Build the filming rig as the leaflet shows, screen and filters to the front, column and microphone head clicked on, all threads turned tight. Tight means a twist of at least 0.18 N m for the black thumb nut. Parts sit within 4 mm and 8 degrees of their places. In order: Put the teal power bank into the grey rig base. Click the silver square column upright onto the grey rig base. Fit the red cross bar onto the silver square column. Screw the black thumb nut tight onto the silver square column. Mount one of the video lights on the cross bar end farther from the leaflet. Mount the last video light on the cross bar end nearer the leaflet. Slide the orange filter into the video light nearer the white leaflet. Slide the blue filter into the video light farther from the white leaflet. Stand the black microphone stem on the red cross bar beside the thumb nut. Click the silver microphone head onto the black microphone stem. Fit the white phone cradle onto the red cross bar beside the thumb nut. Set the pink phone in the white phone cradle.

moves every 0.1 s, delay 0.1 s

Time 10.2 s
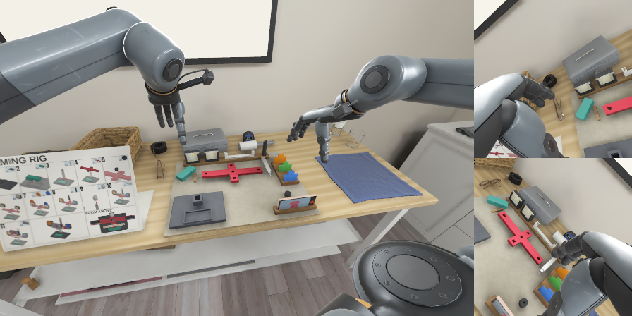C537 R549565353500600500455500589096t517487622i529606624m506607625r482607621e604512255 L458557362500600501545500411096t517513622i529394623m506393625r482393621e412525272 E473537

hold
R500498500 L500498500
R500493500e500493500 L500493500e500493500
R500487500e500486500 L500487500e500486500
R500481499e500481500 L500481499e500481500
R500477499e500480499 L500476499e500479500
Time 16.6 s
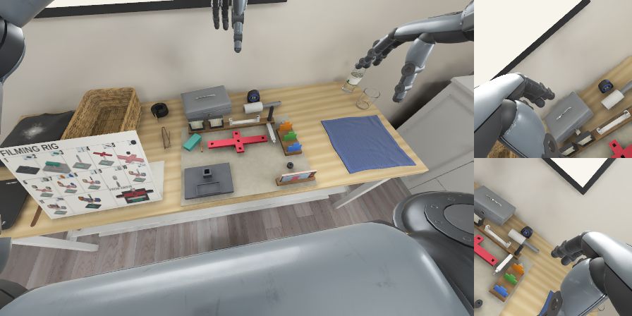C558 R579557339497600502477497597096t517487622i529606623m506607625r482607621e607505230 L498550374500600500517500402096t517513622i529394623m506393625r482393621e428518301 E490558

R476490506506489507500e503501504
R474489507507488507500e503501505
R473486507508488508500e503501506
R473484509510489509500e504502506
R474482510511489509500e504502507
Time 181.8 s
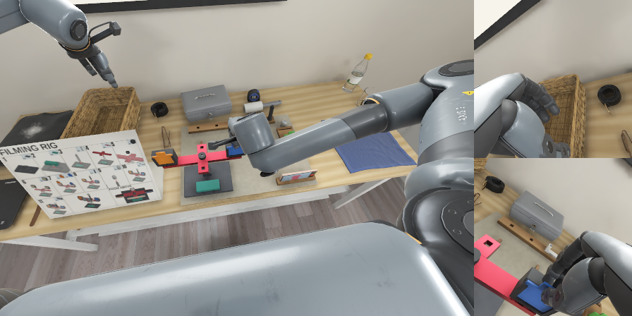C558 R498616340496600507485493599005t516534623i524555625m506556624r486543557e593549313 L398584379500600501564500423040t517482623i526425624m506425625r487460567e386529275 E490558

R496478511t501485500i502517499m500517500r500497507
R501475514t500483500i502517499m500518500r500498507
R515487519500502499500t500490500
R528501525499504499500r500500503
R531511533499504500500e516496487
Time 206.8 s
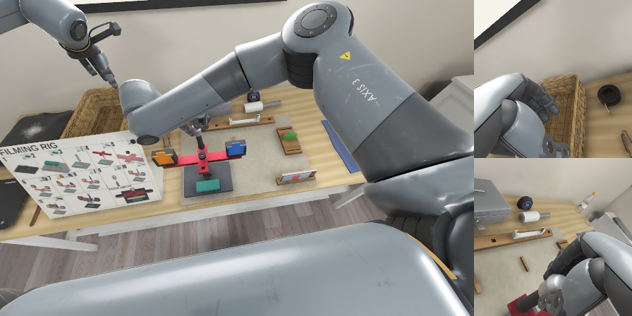C558 R466611350504600502576495565019t517526623i525560625m506563625r486543556e529534322 L398584379500600501564500423040t517482623i526425624m506425625r487460567e386528275 E490558

R500504500
R500503500
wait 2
Rt502517495i499492497m500491496
Rt499500500i500499500m500499500
R501500500t500499500i500501500m500501500
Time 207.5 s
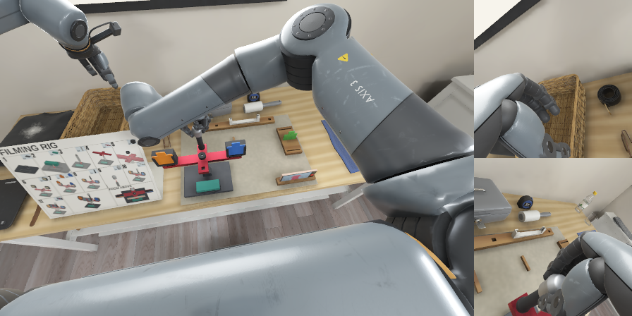C558 R466612350504600502576495565020t517526623i525561625m506563625r486543556e529535322 L398584379500600501564500423040t517482623i526425624m506425625r487460567e386528275 E490558

Rt500499500i500501500m500502500
Rt500499500i500502500m500502500
Rt500498500i500503500m500503500
Rt500493500i501512500m500508500r500498504
Rt500489500i501515500m500512500r500499505
Rt500492500r500497507
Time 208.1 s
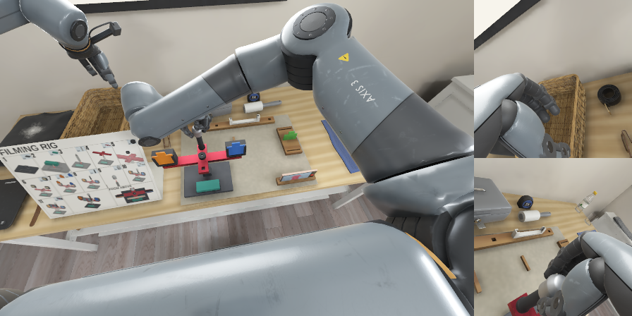C558 R466612350504600502576495565029t517522623i525566625m506568625r486543556e529535322 L398584379500600501564500423040t517482623i526425624m506425625r487460567e386528275 E490558

Rt500497500r500498507
Rt500501500m500502499r500499505
Rr500500504
hold
hold
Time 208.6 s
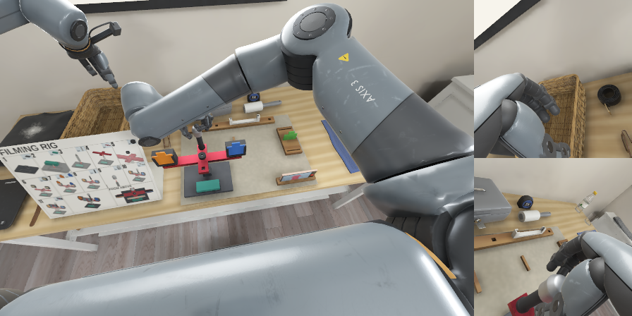C558 R466612350504600502576495565046t517515623i526578625m506578624r487540566e529535322 L398584379500600501564500423040t517482623i526425624m506425625r487460567e386528275 E490558

hold
R500499500
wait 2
R500495500
R500488500e501491499
R500483499e502489499
R500481499e503489499
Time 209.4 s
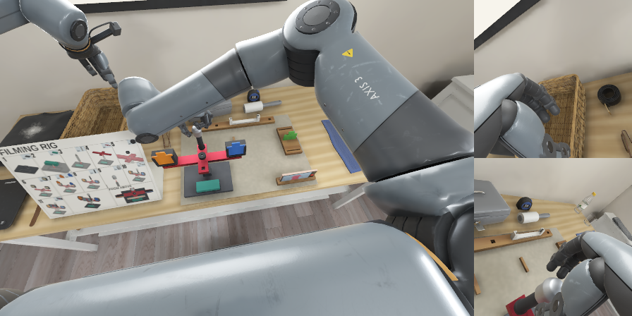C558 R466609350504600502576495565046t517515623i526578625m506578624r487540567e530533322 L398584379500600501564500423040t517482623i526425624m506425625r487460567e386528274 E490558

R501478500e501482497
R501473500e500474494
R505472505500498500500e506476496
R513476514500493500500
R520490523500489500500
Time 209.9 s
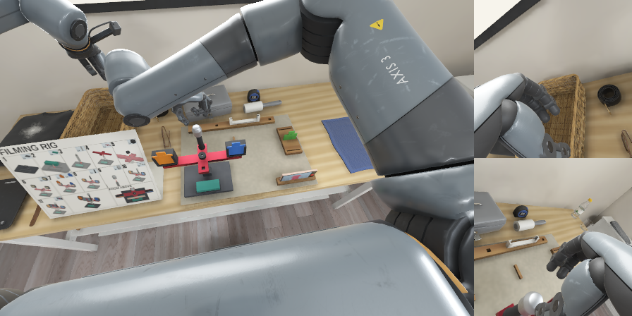C558 R468595352504600503574495567046t517515623i526578625m506578624r487540567e532523320 L398584379500600501564500423040t517482623i526425624m506425625r487460567e386528275 E490558

R527511530500486500500
R529525533500485500500
R528531533500485500500
R526532532501485500500
R526532531501485500500
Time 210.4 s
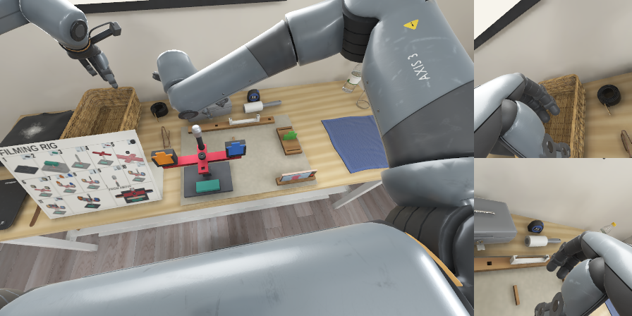C558 R480603367504600503556495583046t517515623i526578625m506578624r487540567e548524323 L398584379500600501564500423040t517482623i526425624m506425625r487460567e386528274 E490558

R527532531501485501500
R528532532501485501500
R528532532501485501500
R527532532501485501500
R526532532500485501500
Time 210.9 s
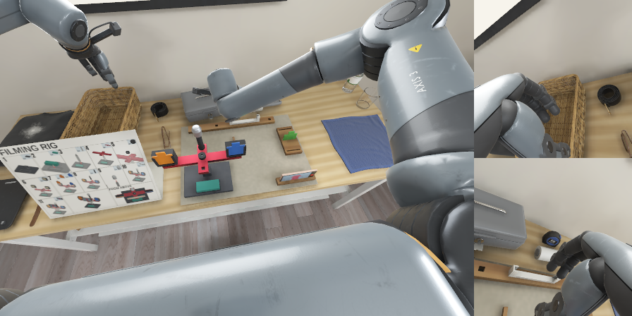C558 R497622386502600505527494596046t517515623i526578625m506578624r487540567e562533324 L398584379500600501564500423040t517482623i526425624m506425625r487460567e386528274 E490558

R527533532500485501500e514518499
R528532532501486501500e510517499
R527532532501486501500
R526531532501485501500
R525530530501486501500
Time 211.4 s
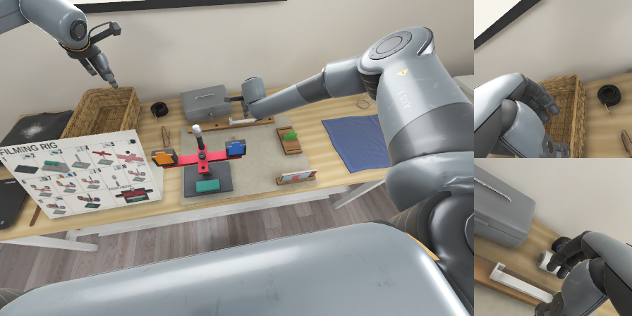C558 R512640404500600506499494600046t517515623i526578625m506578624r487540567e568543324 L398584379500600501564500423040t517482623i526425624m506425625r487460567e386528275 E490558

R520527524501489501500
R513524516500493501500
R505517508500496501500
R501507503501499501500
hold
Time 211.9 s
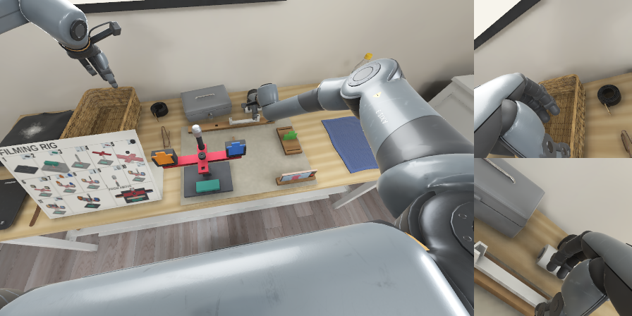C558 R520652413499600505483495598046t517515623i526578625m506578624r487540567e567555324 L398584379500600501564500423040t517482623i526425624m506425625r487460567e386528274 E490558

hold
hold
R500508500t500505500i499494499m500496500
R500516500500501500500
R499519499t500505500m500496500
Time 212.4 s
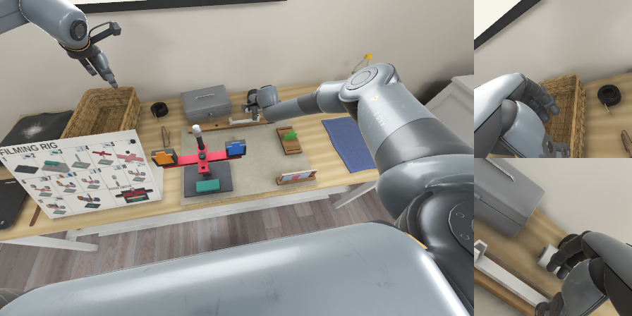C558 R520654413498600506484494598042t517517624i526575625m506576624r487540567e567557324 L398584379500600501564500423040t517482623i526425624m506425625r487460567e386528275 E490558

R499517500501501500500t500504500i500496500m500496500
R500513500t500504500m500496500e494511498
R500511499t500504500i500497500m500496500
R500508500t500504500i500496500m500496500
R500507500t500504500m500496500
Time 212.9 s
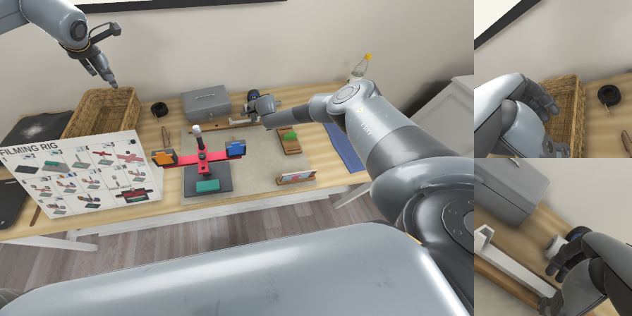C558 R519662413498600507485493599030t517524624i526570624m506570624r487540567e563565322 L398584379500600501564500423040t517482623i526425624m506425625r487460567e386528275 E490558

Rt500504500i500497500m500496500
Rt500504500i500496500m500496500
R500501500t500505500m500496500
Rt500504500i500496500m500496500
Rt500500499i500496500m500496500
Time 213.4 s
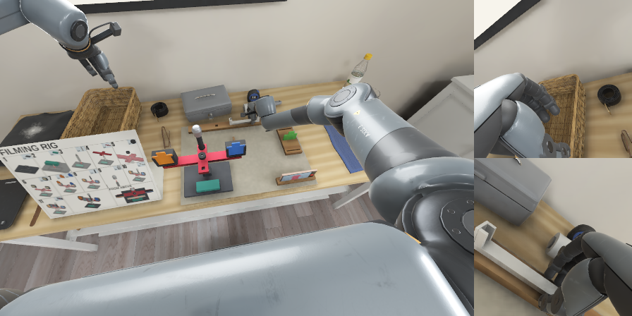C558 R519663413498600507485493599020t516527624i525564624m506564624r487540567e563566322 L398584379500600501564500423040t517482623i526425624m506425625r487460567e386528275 E490558

Rt501499499i500496500m500496500
Ri500496500m500496500
Ri500496500m500496500
R500499500i500496500m500495500
R500497500i500501500m500495500
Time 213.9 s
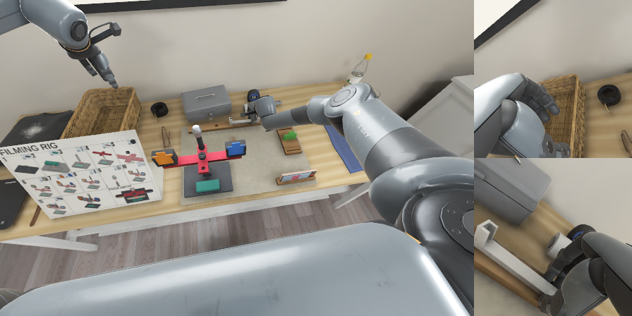C558 R520663413498600507485493599016t517526623i525559625m506559625r487540567e563566322 L398584379500600501564500423040t517482623i526425624m506425625r487460567e386528275 E490558

R500493500t500506499i500498499m500498499
R500490500t501519495i499492497m500495496r500500497
R501489500t503530489i499486494m500489493
R501489500t503531488i499485494m500487492r500500497
R501493500i499484494m500485493r500500497
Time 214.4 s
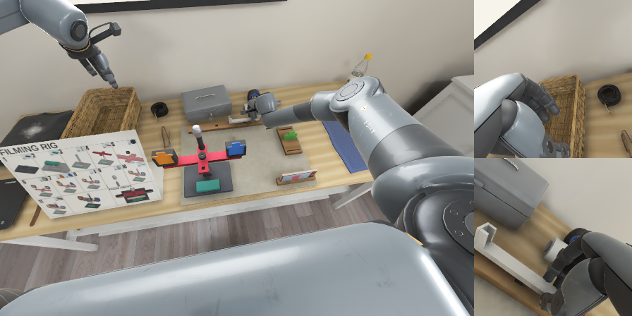C558 R520659413498600507485493599012t517529623i525558624m506557624r487540564e565563323 L398584379500600501564500423040t517482623i526425624m506425625r487460567e386528275 E490558

Rt503529489r500500497
Rr500500497
Rr500500497
R499497500
R500486500r500501497
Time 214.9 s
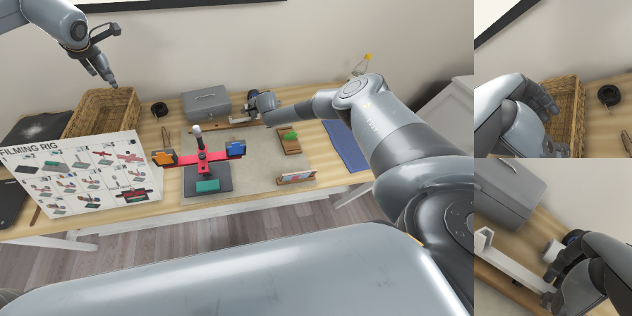C558 R520658413498600507485493599012t516529623i524558624m506557624r487540560e565562323 L398584379500600501564500423040t517482623i526425624m506425625r487460567e386528274 E490558

R501474500
R501461499e510464503
R500453498r500501499
R499448497
R498448493
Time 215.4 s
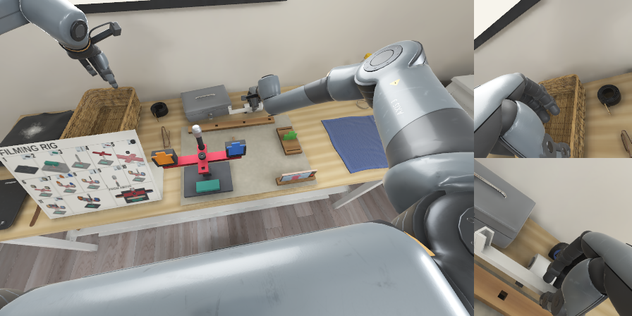C558 R519639413498600507485492599012t516529623i524558624m506557624r487542557e570548324 L398584379500600501564500423040t517482623i526425624m506425625r487460567e386528275 E490558

R494450486499499500500e512460493
R490455477500499501500e513462490
R486462468
R483468462500499501500
R480474458500499502500
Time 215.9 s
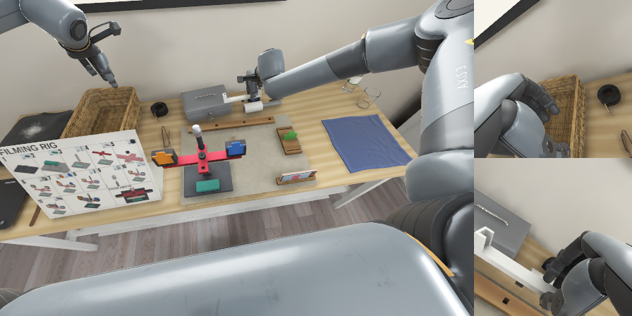C558 R514614401497600508484491598012t516529623i524558624m506557624r487542557e578527319 L398584379500600501564500423040t517482623i526425624m506425625r487460567e386528275 E490558

R479480455500499502500
R479483454499499502500e509486491
R478483454499499502500e506486492
R478482453500499502500e504488493
R478483454500499502500e503489494
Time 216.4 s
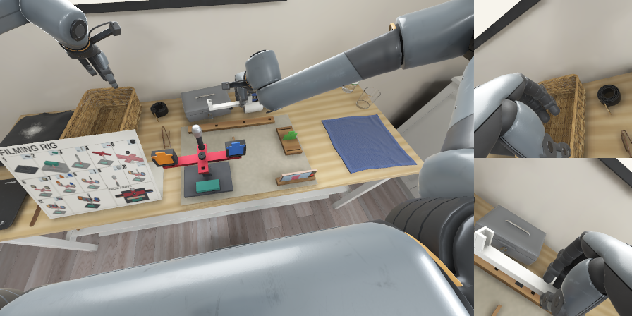C558 R502604376493599508483490598012t516529623i524558624m506557624r487542557e585519313 L398584379500600501564500423040t517482623i526425624m506425625r487460567e386528275 E490558

R478483454500499502500e500490496
R479482454500499502500e497490497
R479483455500499502500e495489498
R478484455500499502500e490489500
R473487459500499502500t505530488r500501499e481490504
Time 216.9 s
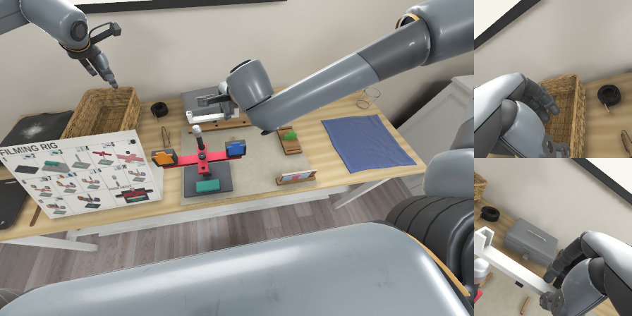C558 R491595353489599509482489598012t516529623i524558624m506557624r487542557e584514311 L398584379500600501564500423040t517482623i526425624m506425625r487460567e386528275 E490558

R468494464500499502500
R469512469500499502500
R475530473
R488543481500500501500e472523518
R501549488e483529515
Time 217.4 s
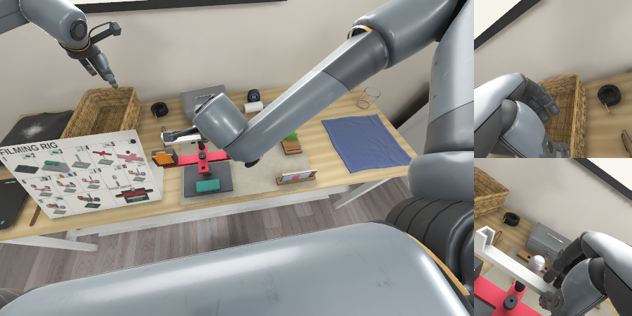C558 R476598334486598510481487597012t517529623i524558625m506557624r486543556e570515318 L398584379500600501564500423040t517482623i526425624m506425625r487460567e386528275 E490558

R510550490e492533512
R512547490e496531510
R508537493e497526507
R503527497e497519505
R501514499e497510502
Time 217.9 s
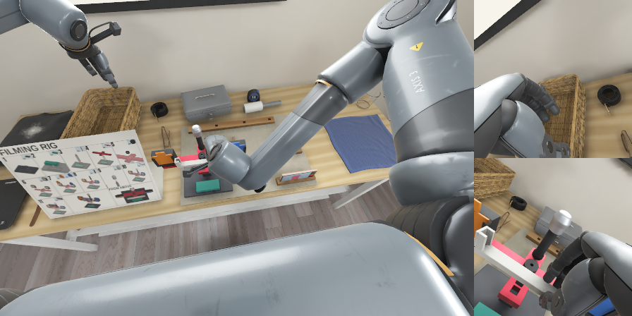C558 R479625328485598510481487597012t517529623i524558625m506557624r486543556e563531324 L398584379500600501564500423040t517482623i526425624m506425625r487460567e386528275 E490558

R500504500
hold
hold
hold
hold
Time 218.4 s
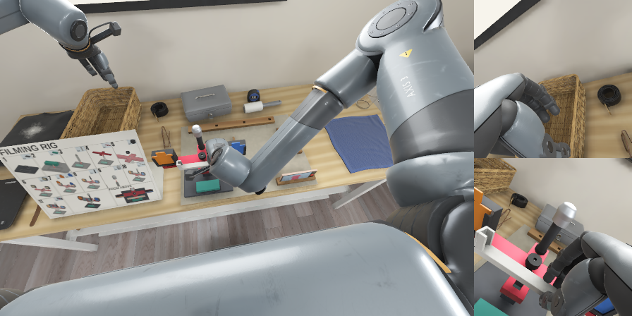C558 R479627328485598510481487597012t517529623i524558625m506557624r486543556e562534325 L398584379500600501564500423040t517482623i526425624m506425625r487460567e386528275 E490558

R500502500501499501500
R500505500501498502500
R501505500501498502500
R501503500
R500502500
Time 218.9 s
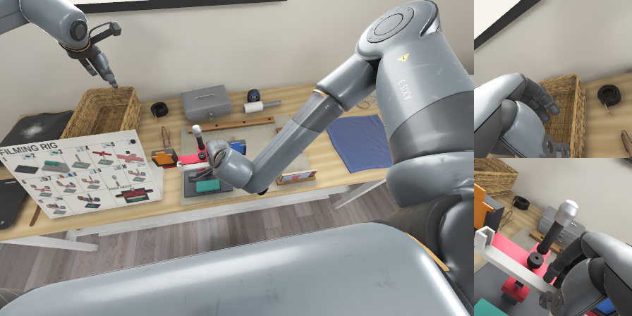C558 R479629328483598511479485597012t517529623i524558625m506557624r486543556e563535325 L398584379500600501564500423040t517482623i526425624m506425625r487460567e386528275 E490558

R499501500
R499501500
R500501500
R500501500
R500502500
